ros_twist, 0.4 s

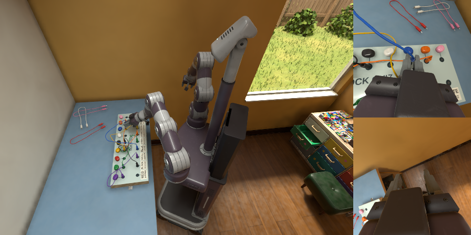R 235 -518 259, 26 -48 -84, -95 -28 -13, 60. L 550 -89 99, 76 19 -62, 25 -97 1, 11. Base. Camera -55 606 1043, 22 -68 -70, -94 -35 5

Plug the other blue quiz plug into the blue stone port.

right_twist: {linear: {x: 0.000, y: 0.000, z: 0.000}, angular: {x: 0.00, y: 0.00, z: 0.00}}
right_gripper: {position: 0.060}
left_twist: {linear: {x: 0.000, y: 0.000, z: -0.004}, angular: {x: 0.01, y: 0.02, z: 0.00}}
left_gripper: {position: 0.000}
cmd_vel: {linear: {x: 0.000, y: 0.000}, angular: {z: 0.000}}
